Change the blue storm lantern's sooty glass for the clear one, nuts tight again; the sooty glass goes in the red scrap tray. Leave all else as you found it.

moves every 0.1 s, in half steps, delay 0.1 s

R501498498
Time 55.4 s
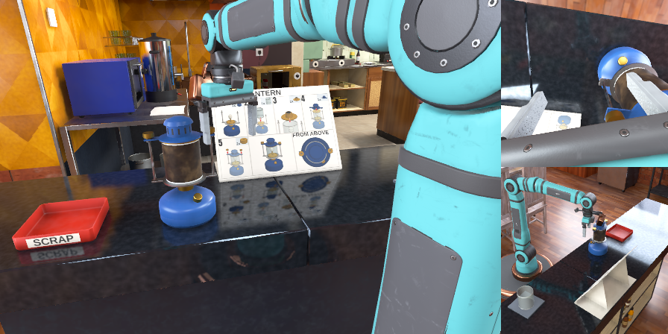C521 R488553437500600500415500447110

R501486498
R501464498
R499436498
R499410498500500500491
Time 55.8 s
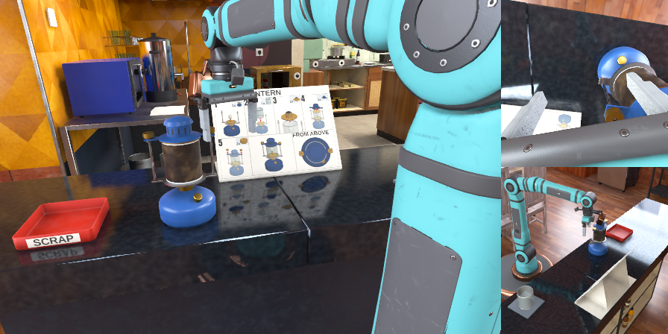C521 R488547437500600500415500447108

R499408498500520500500
R499424498500552500488
R496448501500586500500
R490464503500606500488
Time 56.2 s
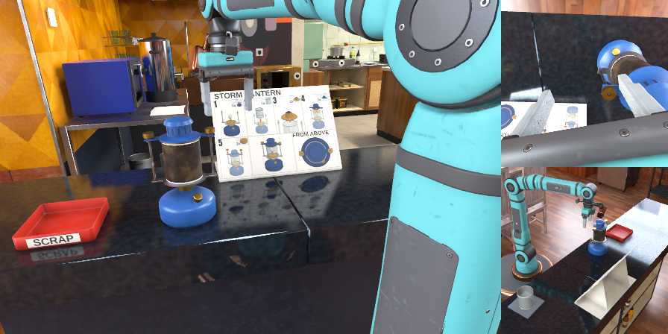C521 R488536437500600500405500469089

R485472505500616500500
R480476504500620500489
R476480505500622500500
R475482505500624500488
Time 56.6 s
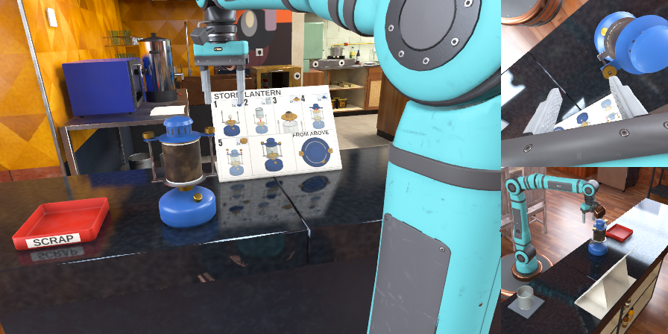C521 R485531438500600500407500537066

R475484505500624500500
R475484507500622500488
R473484508500622500500
R473486508500622500492
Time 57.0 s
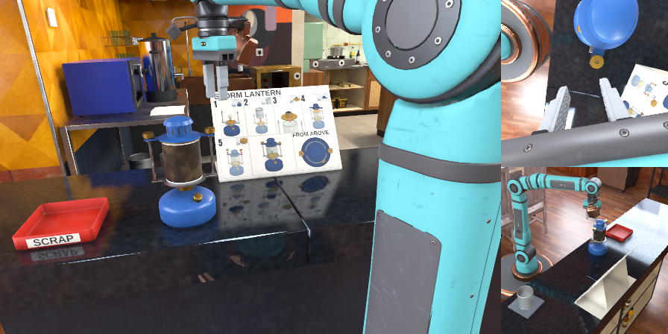C521 R481529440500600500454500589042

R473488508500614500500
R478490504500602500500
R484492503500574500500
hold
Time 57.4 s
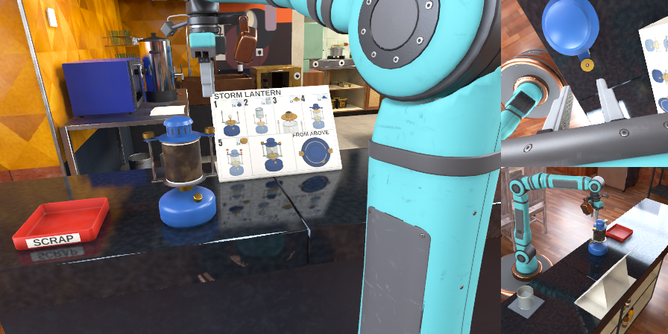C521 R477528441500600500514500599034

R498496501500516500500
hold
hold
hold
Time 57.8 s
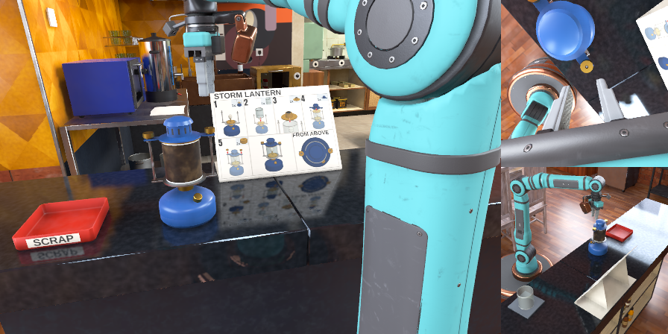C521 R476527441500600500521500598034

hold
hold
R501496496
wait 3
R502500499
R501514502
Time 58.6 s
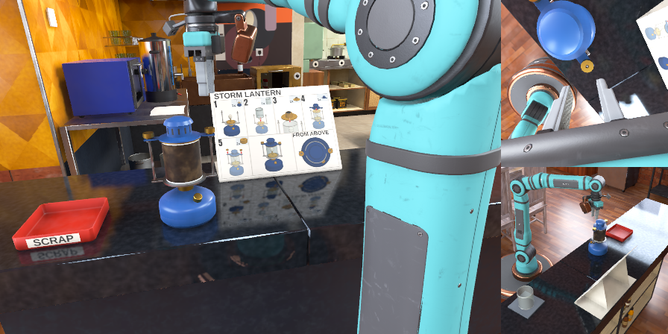C521 R476527441500600500521500598034

R499534504
R498564507
R498584507
R499588504
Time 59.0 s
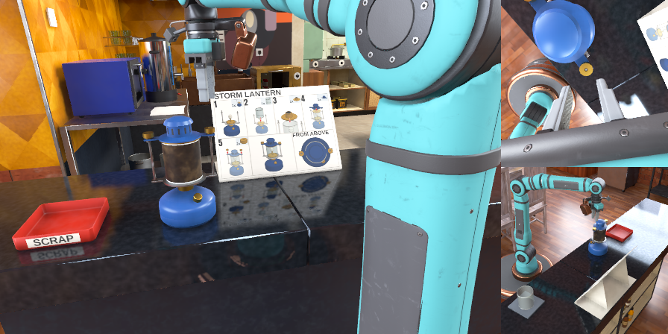C521 R476534442500600500521500598034

R501578502
R501558498
R501542498
R501522498
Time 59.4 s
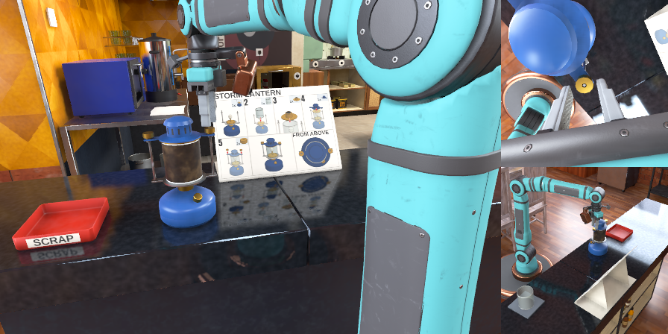C521 R476547443500600500521500598034

hold
hold
R501498498500500500466
hold
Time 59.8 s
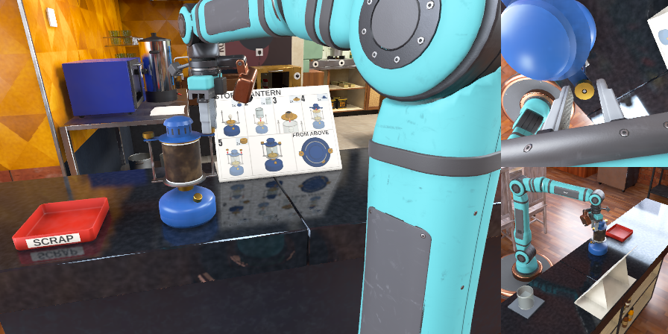C521 R476549443500600500521500598034

hold
hold
hold
hold
R499498498500454500500
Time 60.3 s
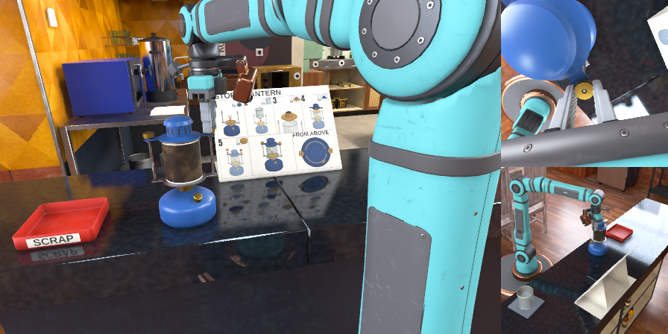C521 R476549443500600500521500598023

R500498500500410500500
R500498500500374500500
R500498500500366500500
R500498500500364500500
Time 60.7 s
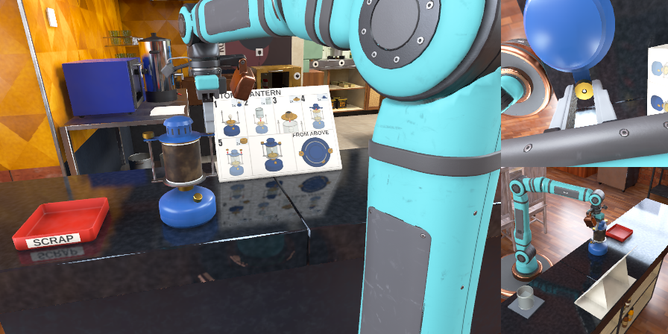C521 R476549443500600500462500593023

R499498498500362500500
R499498498500362500500
R499498498500362500500
R499498498500364500500
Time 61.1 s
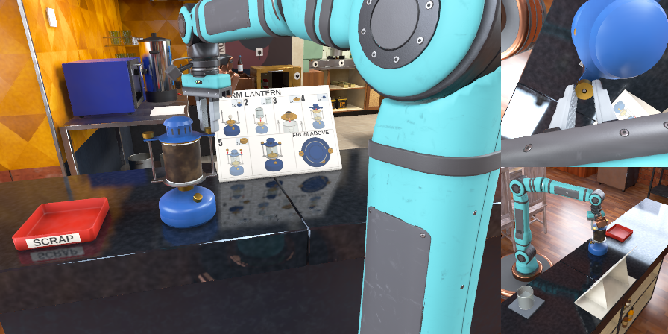C521 R476549443500600500407500537023

R499498498500364500500
R499498498500364500500
R499498498500362500500
R499498498500362500500
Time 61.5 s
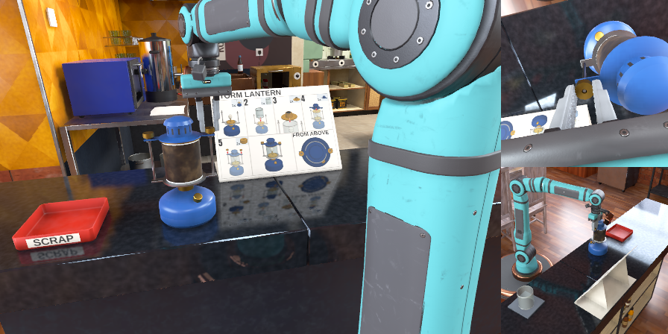C521 R476549443500600500409500459023

R499498498500362500500
R499498498500364500500
R499498498500364500500
R499498498500364500500
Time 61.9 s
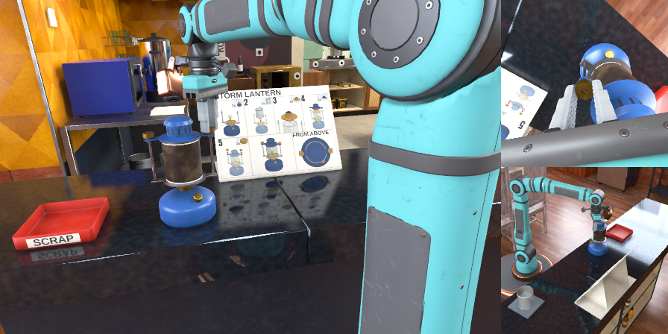C521 R476549443500600500466500406023

R499498498500362500500
R499498498500362500500
R499498498500362500500
R499498498500364500500
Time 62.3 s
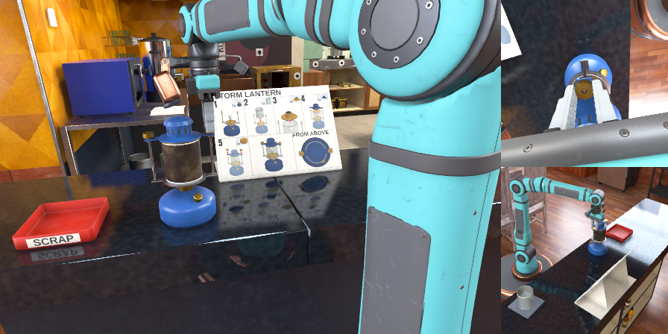C521 R476549443500600500545500411023

R499498498500364500500
R499498498500364500500
R501498498500362500500
R501498498500362500500
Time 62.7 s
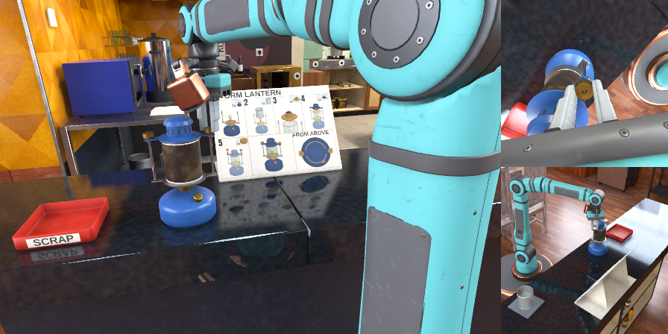C521 R476549443500600500598500479023

R501498498500370500500
R499498498500408500500
hold
R499498498500484500500
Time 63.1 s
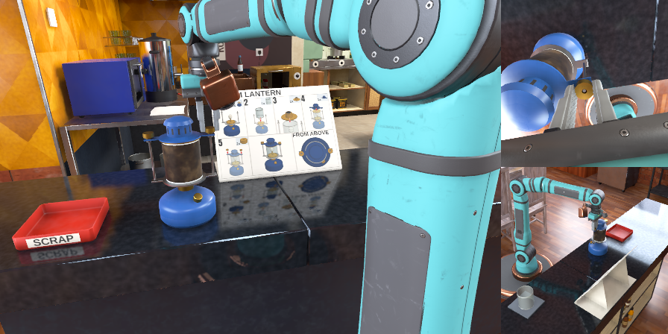C521 R476549443500600500596500528023

hold
hold
hold
R499498498500502500511
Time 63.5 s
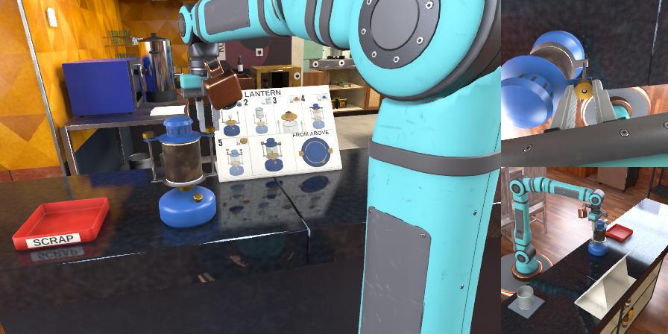C521 R476549443500600500595500530023

hold
hold
R501498498500500500500
R501498498500522500500
R501498498500564500500
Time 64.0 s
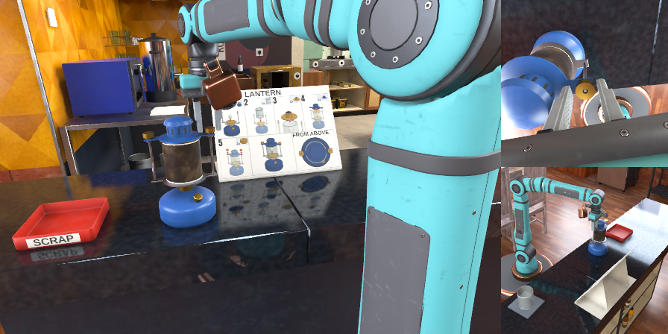C521 R475549443500600500596500530034

R501498498500604500500
R501498498500628500500
R501498498500634500500
R501498498500634500500
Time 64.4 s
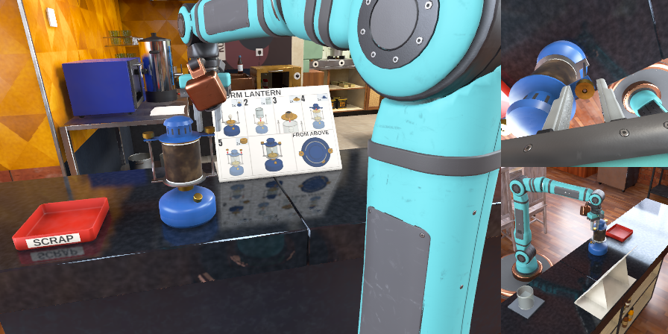C521 R476549443500600500596500473034

R502498499500634500500
R502498499500634500500
R500498500502634499500
R499498498502634499500
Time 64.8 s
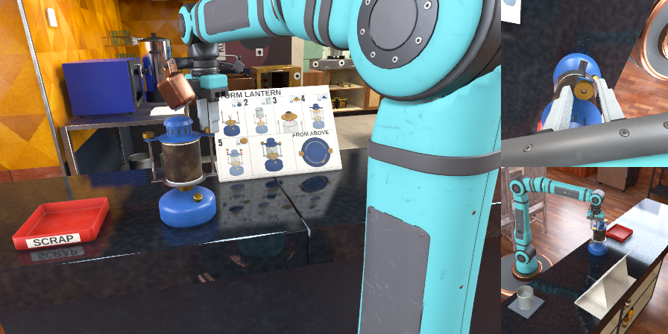C521 R476549443500600499548499413034

R499496498502634499500
R501496498501634502500
R501498498501634502500
R501498498501634502500
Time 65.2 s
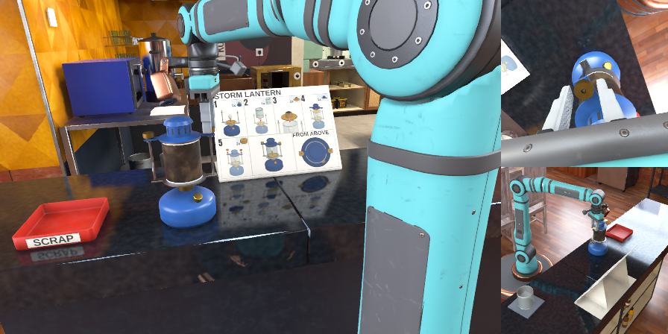C521 R475549443500600500472500404034

R501498498500634500500
R501498498500634500500
R501498498500634500500
R501498498502634499500
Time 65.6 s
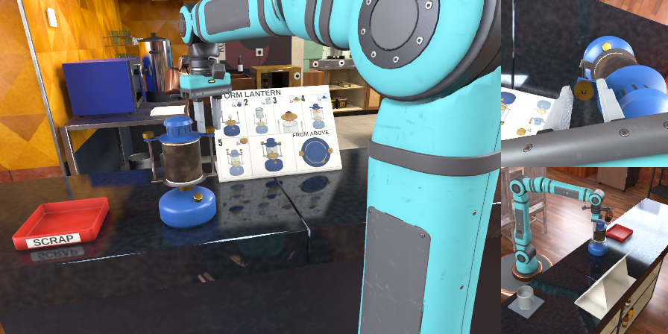C521 R476549443500600500412499452034

R499498498501634498500
R499498498499632498500
R500498500500632500500
R502498499500634500500
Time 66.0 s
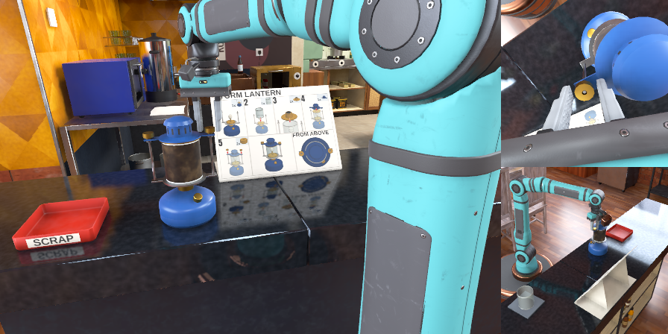C521 R475549443500600500404500527034

R501496498500634500500
R501498498500634500500
R499498498500634500500
R501498498500634500500
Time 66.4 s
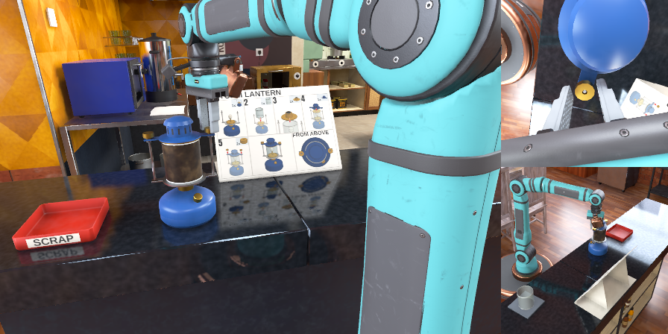C521 R476549443500600500451500587034

R499498498500634500500
R501498498500634500500
R500498500499610498500
R502498499499568498500
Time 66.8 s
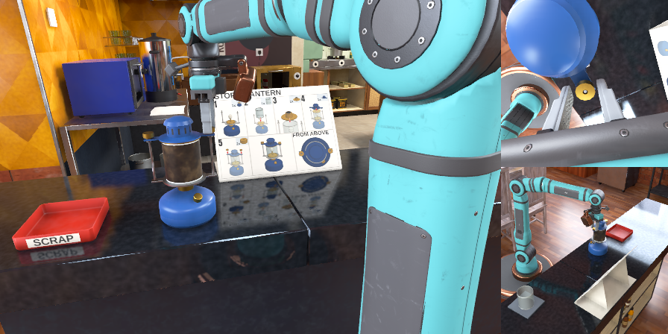C521 R476549443500600500535500594034

hold
R501498498500508500500
R501496498500502500466
hold
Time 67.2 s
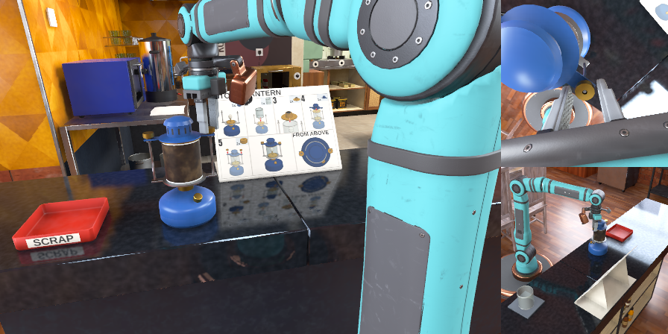C521 R476549443500600500547500588024

hold
hold
R499498498500476500500
R499496498500434500500
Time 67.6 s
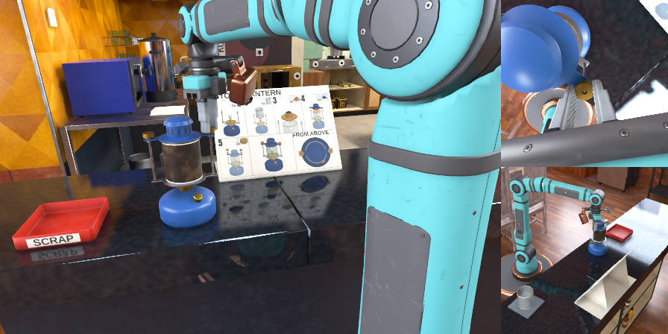C521 R476549443500600500545500589023

R499496498500394500500
R499496498500374500500
R499498498500366500500
R499498498500366500500
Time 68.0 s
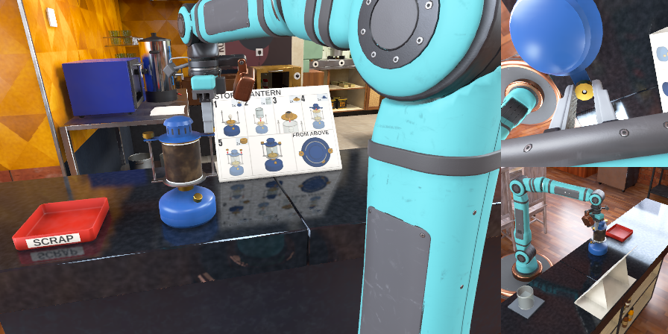C521 R476549443501600500481500598023

R499496498500364500500
R499498498500366500500
R499498498500366500500
R499498498498366501500
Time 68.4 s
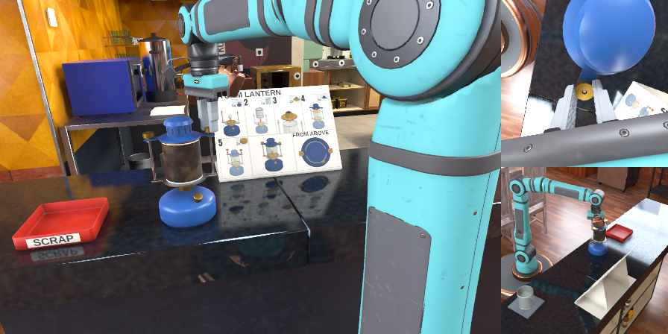C521 R476549443500600500417500556023

R499496498498364501500
R499496498498364501500
R499498498500366500500
R499498498500366500500
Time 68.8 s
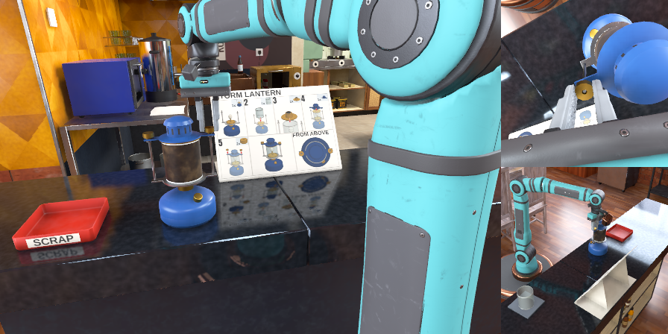C521 R476549443500600500402500480023

R499498498500366500500
R499498498500366500500
R499498496500366500500
R499498496500366500500
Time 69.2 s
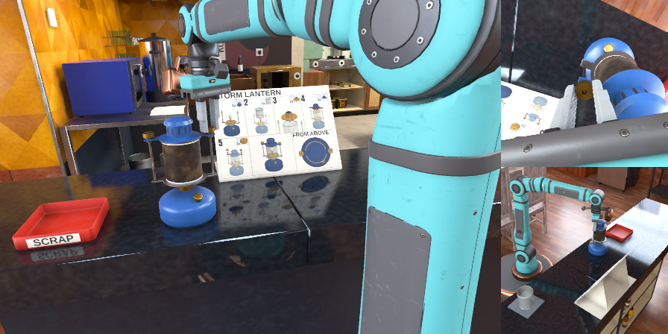C521 R476549443500600500444500417023

R499496496500366500500
R499498498498366501500
R499498498498366501500
R499498498500366500500
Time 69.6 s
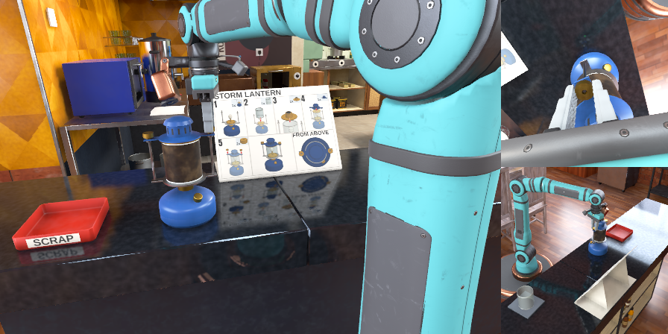C521 R476549443500600500529500404023

R499496496500366500500
R499498496500366500500
R499498496500366500500
R499498496500366500500
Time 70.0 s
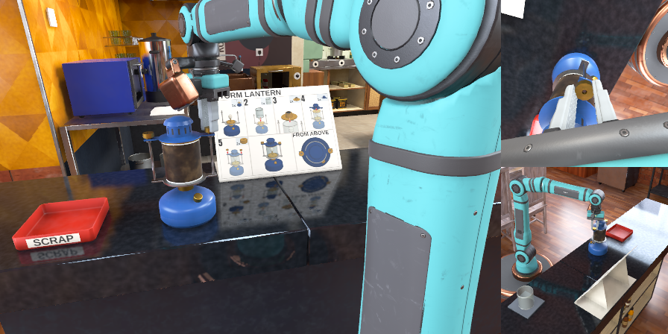C521 R476549443500600500583500444023

R499496498500366500500
R499496498500366500500
R499496498500390500500
R499496496500430500500
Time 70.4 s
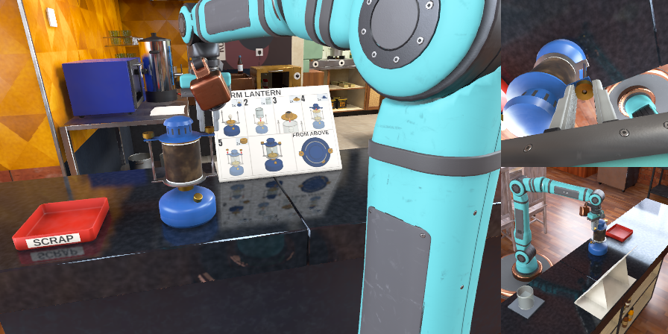C521 R476549443500600500599500517023

hold
hold
hold
hold
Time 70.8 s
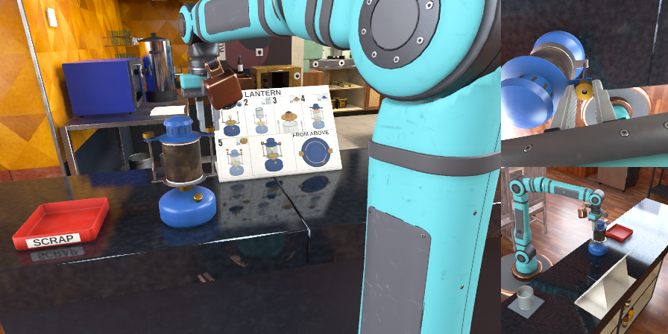C521 R476549443500600500595500530023

R499498498500502500511
hold
hold
hold
R501498498500524500500
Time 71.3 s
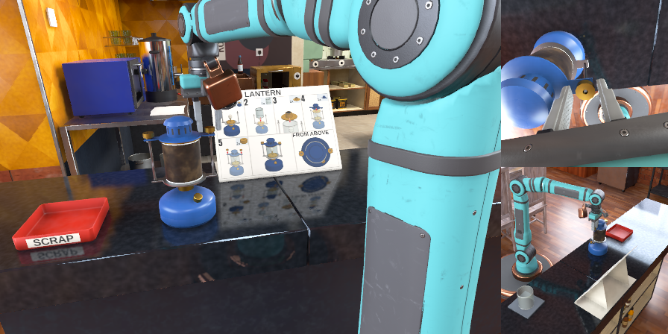C521 R475549443500600500595500530034

R501498498500566500500
R501498498500604500500
R501496498500626500500
R501496498500632500500
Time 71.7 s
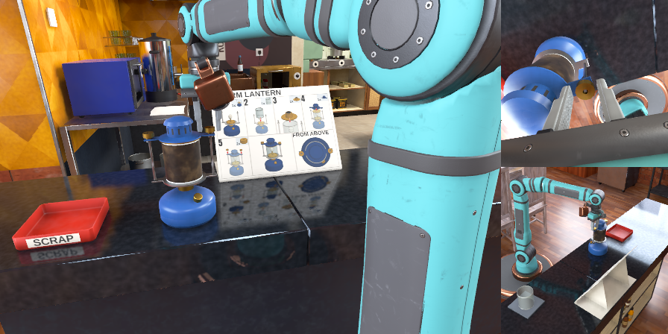C521 R475549443500600500600500492034

R501498498500634500500
R501498498500634500500
R500498500500634500500
R500498500500634500500
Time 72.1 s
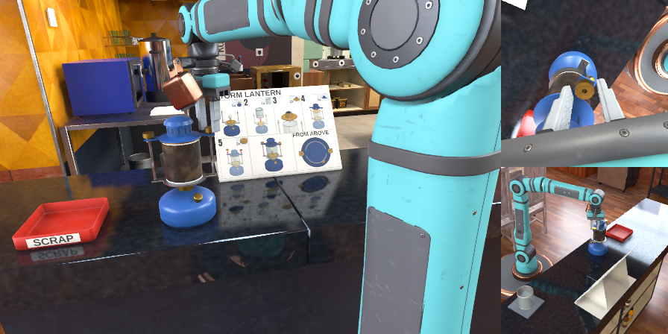C521 R476549443500600500565500424034

R502498499500634500500
R501498498502634499500
R501498498502634499500
R501498498502634501500
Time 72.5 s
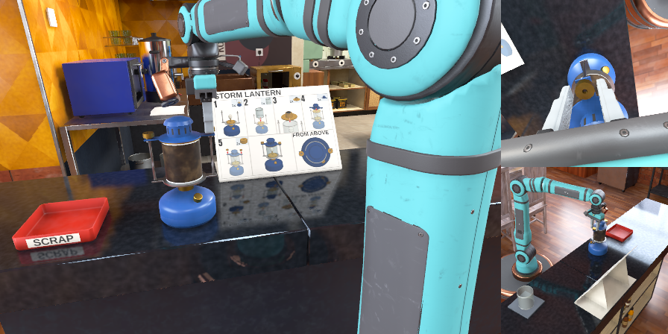C521 R476549443500600500492500400034

R501498498501634502500
R501496498501634502500
R499496498500634500500
R499498498500634500500
